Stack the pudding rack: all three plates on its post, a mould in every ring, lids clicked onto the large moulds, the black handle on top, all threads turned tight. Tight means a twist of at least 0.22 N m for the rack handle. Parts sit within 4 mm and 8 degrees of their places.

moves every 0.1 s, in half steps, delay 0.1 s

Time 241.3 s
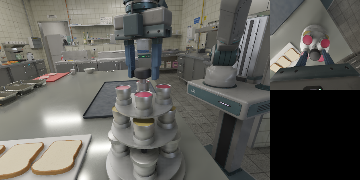C520 R502520325501600500593499462050e577453369

R500498500501392502500
R500500500501390502500
R501500502500390500500
R498500501500392500500
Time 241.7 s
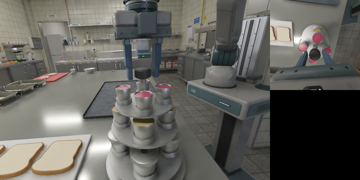C520 R502520325501600500595499530050e575452372

R500500500500392500500
R502500499500392500500
R500500500500392500500
R500500503498392501500
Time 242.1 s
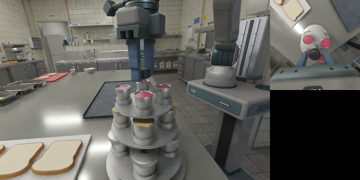C520 R502520325501600500537499593050e572451377

R500498500498390501500
R500498500500390500500
R500500500501392502500
R498502501501392502500
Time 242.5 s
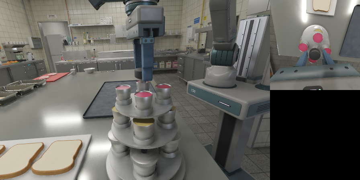C520 R501520325501600500460500591050e569450380

R501498502500392500500
R500500500500392500500e491500511
R500500500500392500500
R500500500501390502500
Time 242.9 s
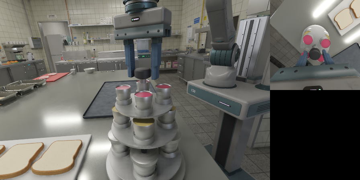C520 R501520325501600500411501545050e567450383

R500500500498390501500
R498500501498392501500
R500500500500392500500
R500500500501392502500
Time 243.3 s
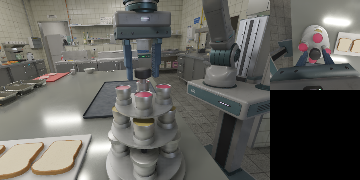C520 R501520325500600500409500459050e563450387

R500500500501390502500
R501498502498390501500
R501500502500392500500
R500502500500392500500
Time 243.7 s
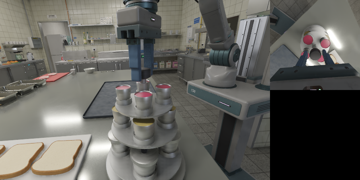C520 R501520325500600499466500406050e560451390

R500500500500414500500
R500500500500456500500
hold
R500500500
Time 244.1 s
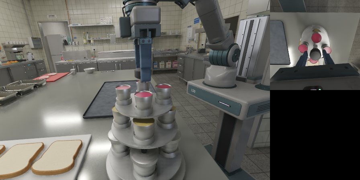C520 R501520325501600500514500401050e558452391

hold
R498498501498502501460
R500500500500502500460
R501500502500500500461
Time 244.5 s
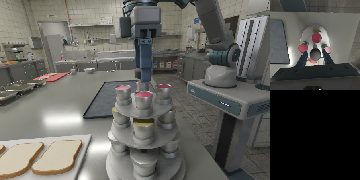C520 R501520325500600499514499401037e558451392

hold
R501500502500524500500
R501500502502566499500
R501500502502596499500
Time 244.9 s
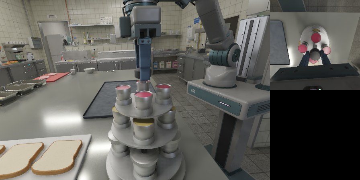C520 R501520325500600499502499400036e559451391

R501500502502606499500
R501500502500608497500
R500500503500608497500
R500500503502608499500
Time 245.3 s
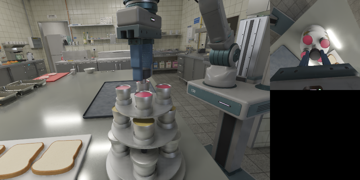C520 R501520325500600499432499427036e562450388

R500500503502608499500
R501500502500608497500
R501500502500608497500
R501500502500608497500e517502478
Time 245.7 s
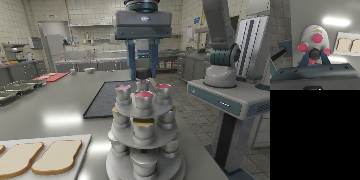C520 R501520325499600499400499497036e566449385

R501500502500608497500
R501500502499608496500
R501500502499608496500
R501500502499608496500
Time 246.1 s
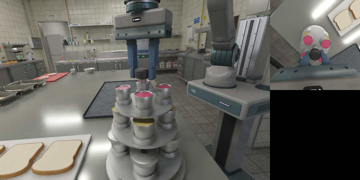C520 R501520325499600500427499568036e569450381

R501500502498608497500
R501500502496608498500
R501500502496608498500
R501500502496608498500
